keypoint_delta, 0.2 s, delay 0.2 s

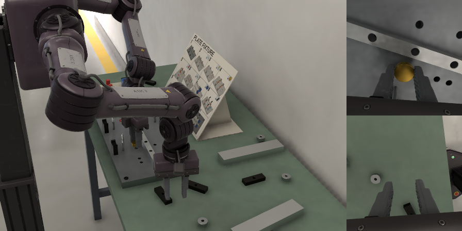R 7 796 954, 0 100 0, -99 0 -16, 34. L -131 909 1372, 0 100 0, 55 0 -84, 28. Base. Camera 963, 0 50 86, 100 0 0

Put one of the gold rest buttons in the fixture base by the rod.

R500500500 L500516500484499524515499476 B500500500
